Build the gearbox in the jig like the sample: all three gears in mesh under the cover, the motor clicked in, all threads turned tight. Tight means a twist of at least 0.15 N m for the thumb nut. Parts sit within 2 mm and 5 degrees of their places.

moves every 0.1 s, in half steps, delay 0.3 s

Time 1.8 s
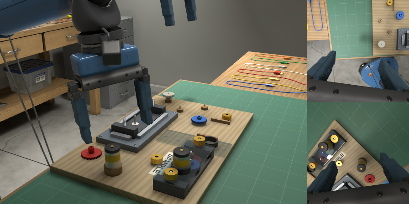C521 R485560377514599495411510455094e408516419 L519535503518598488434503425094e436508528

hold
B502501500
B508503500
B515506500
B522509500
B527511500
B529512500
L504502502 B529513500
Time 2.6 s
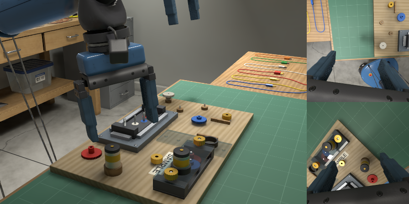C521 R488560378514599495412511455094e411516420 L522535504518598488434503425094e440508529

B527512500
B523509500
B517507500
B510504500
hold
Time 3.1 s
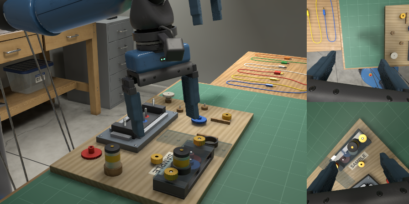C521 R506560384513599495411510455094e427516425 L540536510518598488434503425094e456508535

hold
hold
hold
hold
hold
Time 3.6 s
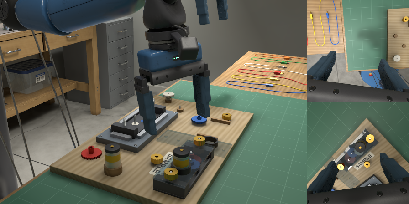C521 R509560385514599495411510455094e432516427 L543535510518598488434503425094e461508536

hold
hold
hold
hold
R484502505496498498500
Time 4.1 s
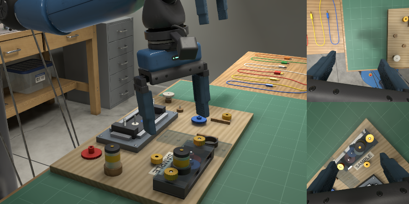C521 R509560385514599495411510455094e432516427 L544536511518598488434503425094e461508536

R469508512490496495472
R447516521481496491500
R430522528473494490460
R420526533471492488460
R416526533469492486460
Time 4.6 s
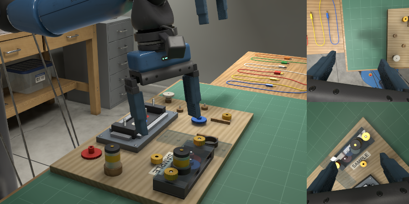C521 R504562387517598490413510452094e428517429 L543535510518598488434503425094e461508536

R414526533469492488463
R416528533469492488500
R426530528471492490500
R437530524477494491500
R457524517484496495500
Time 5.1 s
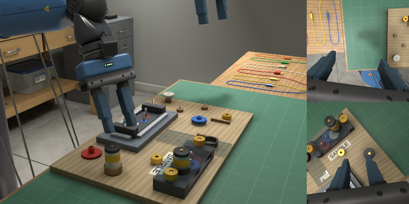C521 R482569396529589465417505444028e395518446 L543535511518598488434503425094e461508536

R475518512490498497500
R488514505
R496508500
R500504500
hold
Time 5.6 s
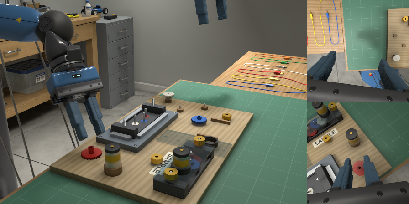C521 R469575401536580452420500440027e373512450 L543535510518598488434503425094e461508536

hold
hold
R500512500
R500526500
R502530500
R502526500
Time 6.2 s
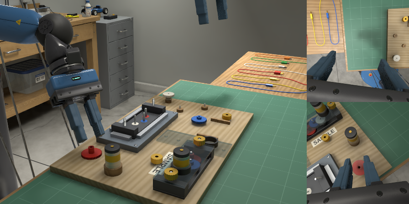C521 R469576401536580452420500440027e372512450 L543535510518598488434503425094e461508536

R500516500
hold
hold
R498498500500500500481
hold
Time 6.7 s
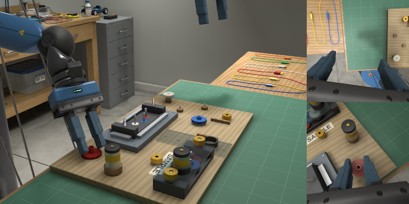C521 R469583401536580452420500440027e374512450 L543535510518598488434503425094e461508536

R500500500
hold
hold
hold
R500500500500500500497
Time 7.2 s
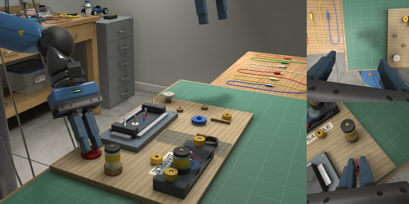C521 R469583401536580452420500440011e374512450 L543535510518598488434503425094e461508536

R500500500500500500497
R500500500500500500497
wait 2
R500484502
R504466506500498500500
R515450521500492500500
R526440539500486502500
R539444556502480502500
R550454569502476502500
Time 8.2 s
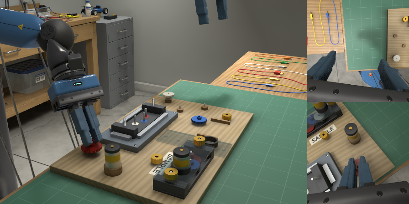C521 R470578402537580453421500439011e373512449 L543535510518598488434503425094e461508536

R555468579502472502500
R559478583502470500500
R559490583500470498500
R557502583500470498500
R548516573500472498500
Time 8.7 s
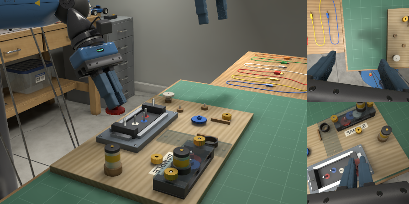C521 R482565420545581463436500423011e375513439 L543535510518598488434503425094e461508536

R539526556500478498500
R524528533500488498500
R511524515
R502516506502498500500
R500508500
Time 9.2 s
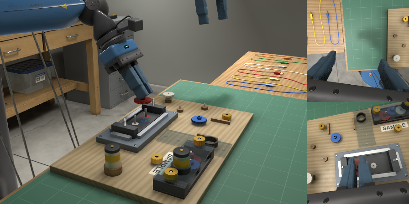C521 R495568439554580473456500410011e386517434 L543535510518598488434503425094e461508536

hold
R498502500
hold
hold
R500500500
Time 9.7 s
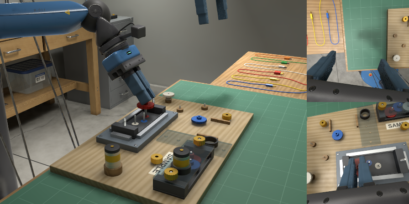C521 R496571440554580475457501410011e387517434 L543535510518598488434503425094e461508536

R502502500
R502510500
R500516500
R500518500
R500518500
R500516500
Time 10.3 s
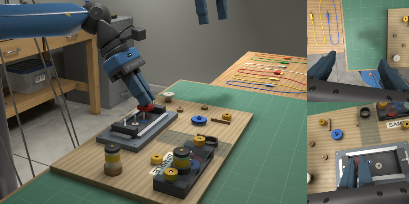C521 R496573440554580475457500410011e388517434 L543535510518598488434503425094e461508536

R500514500
hold
R500502500
hold
hold
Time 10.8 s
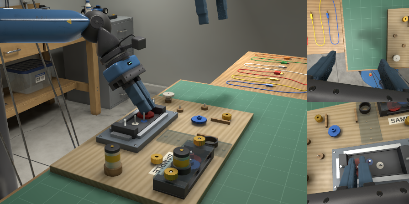C521 R496578440554580475457500410011e388517434 L543535510518598488434503425094e461508536

R500498500500500500509
hold
hold
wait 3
R498498500
R498484500
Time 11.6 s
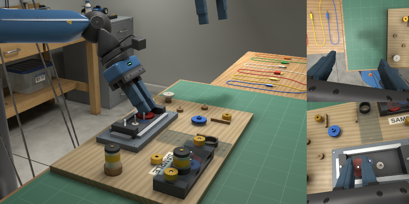C521 R496578440554580475457500410020e388517434 L543535510518598488434503425094e461508536

R500468500
R502462500502504498500
R502464500510512495500
R508476502525530490500
R514490501541548486500
R516498501551560483500
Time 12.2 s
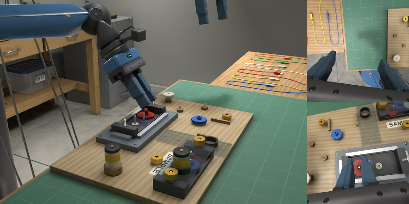C521 R496572440554580475456501410020e388517434 L543535510518598488434503425094e461508536

R518500501555564483500
R518500501555566485500
R518500501555568487503
R516500501555568487500
R518500503555566489500
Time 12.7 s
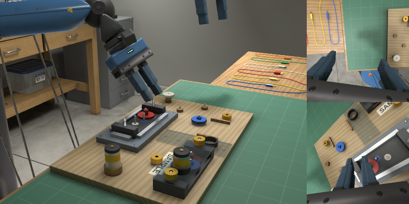C521 R500569440555581481425538446020e389518436 L543535510518598488434503425094e461508536

R518500503556566491500
R518502501556568491500
R516502501556568493500
R516502501558568495500
R518502503558568497500
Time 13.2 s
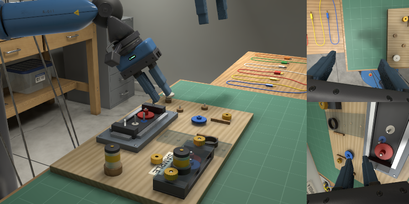C521 R505569441555583490421556526023e393518438 L543535510518598488434503425094e461508536

R518502503556568499503
R518502501556568499500
R516502501556568501500
R516502501556568503500
R518502501556568503500
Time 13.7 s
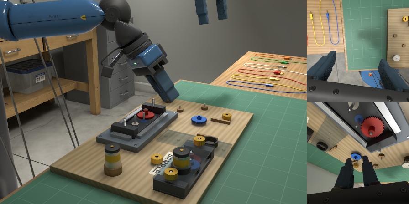C521 R510570441555583498458530586023e398519440 L543535510518598488434503425094e461508536

R518502503556568505500
R516502503556568507500
R518502501557568509500
R518504501557568509500
R518502501557568511500
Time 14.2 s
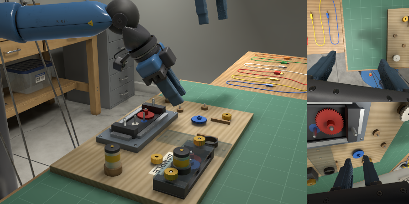C521 R515571442556583508527473592026e402520440 L543535510518598488434503425094e461508536

R516502501557566513500
R516504503557566515500
R516504503555566515500
R518504501555566517500
R518504501557566519500
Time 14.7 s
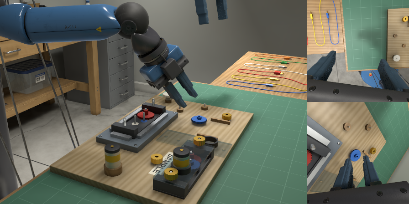C521 R520572442555581517575442533026e408520440 L543535510518598488434503425094e461508536

R518504501557566519500
R516506501555564521500
R514506501551560521500
R514506501547554519500
R510506501535540514500
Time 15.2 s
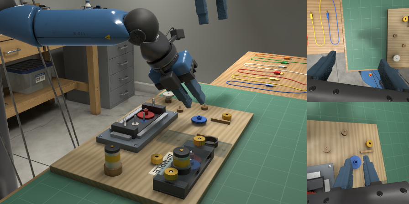C521 R525573442555579525579460452026e414520439 L543535510518598488434503425094e461508536

R506504502523524511500
R504504502512514505500
R502504500504506502500
R498502500502502502500
hold
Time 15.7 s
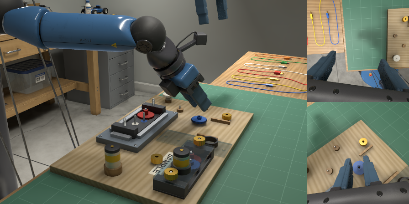C521 R528575443555577532553497415026e418519438 L543535510518598488434503425094e461508536

hold
R500510500
R500522500
R500524500
R500520500
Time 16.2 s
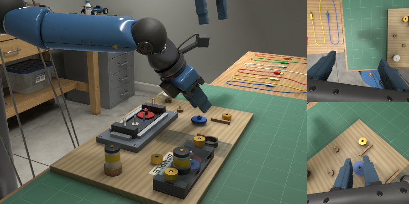C521 R528576443555577532550500413026e418519438 L543535510518598488434503425094e461508536

R500512500
hold
hold
R500498500500500500483
hold
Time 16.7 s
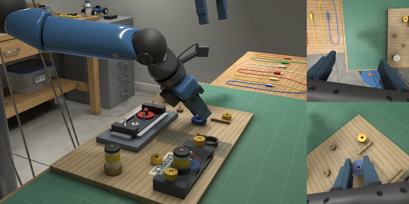C521 R529581443555577532550500413026e419519438 L543535510518598488434503425094e461508536

R500500500
hold
hold
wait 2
R500498500500500500497
R500498500500500500497
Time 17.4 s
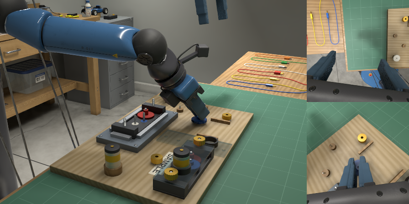C521 R529581443555577532550500413011e419519438 L543535510518598488434503425094e461508536

R500500500500500500497
R498500500500500500497
R498496500500500500497
R498482500500500500497
R494468498500500500497
R472460494500500500497
R441460487500500500497
R417466483500500500497
R403472480500500500497
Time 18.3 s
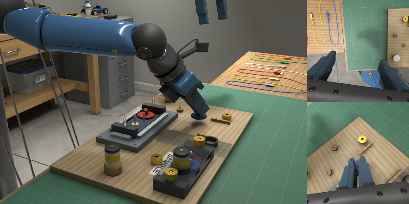C521 R528577443555577532550500413011e418519438 L543535510518598488434503425094e461508536

R401482478500500500497
R411490481500498500497
R435500486500498500497
R459506490500500500497
R480508495500500500497
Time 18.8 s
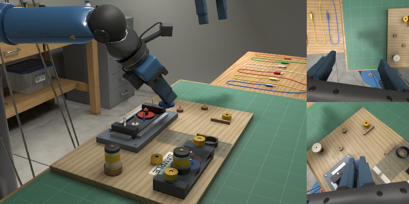C521 R506569438555577532550500413011e398519443 L543535510518598488434503425094e461508536

R492508498500500500497
R498504500500500500497
R500500500500500500497
R500500500500500500497
R500500500500500500497
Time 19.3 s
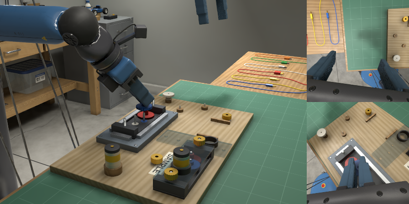C521 R495570435555577532550500414011e390517448 L543535510518598488434503425094e461508536

R500500500500500500497
R500506500500500500497
R500516500500500500497
R500520500500500500497
R500520500500500500497
R500518500500500500497
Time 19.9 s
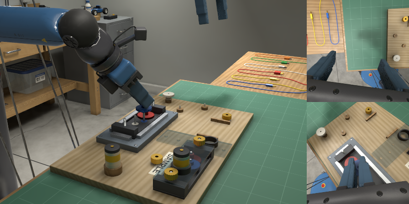C521 R495571435555577532550500414011e390517448 L543535510518598488434503425094e461508536

R500516500500500500497
R500508500500500500497
R498502500500500500497
R498500500500500500497
R500500500500500500497
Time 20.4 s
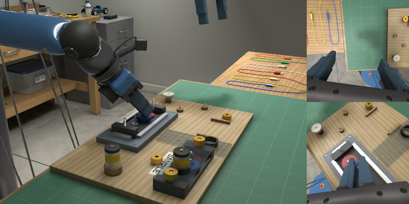C521 R495576435555577532550500414011e391518448 L543535510518598488434503425094e461508536

R500500500500500500508
hold
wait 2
R500496500
R500482500
R500468500
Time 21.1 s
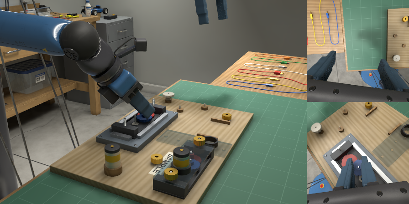C521 R495576435555577532550500414019e391518448 L543535510518598488434503425094e461508536

R498458500
R500454504500500500504
R510464525
R521480553500498500517
R531496578500496500500
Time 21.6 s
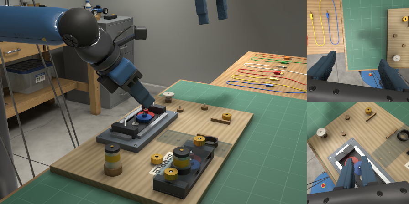C521 R495569435555577532550500414019e390517448 L543535510518598488434503425094e461508536

R536504594500496500510
R538512600500494502500
R538518600
R536522594500496500500
R529524584500496500500
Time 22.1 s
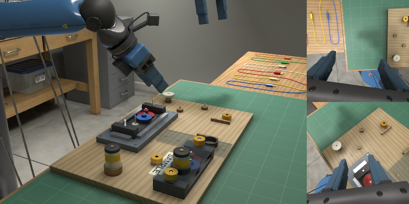C521 R502566454554578533552500415046e390518442 L543535510518598488434503425094e461508536

R522522561
R514518535500498500500
R505514516
R502508506
hold
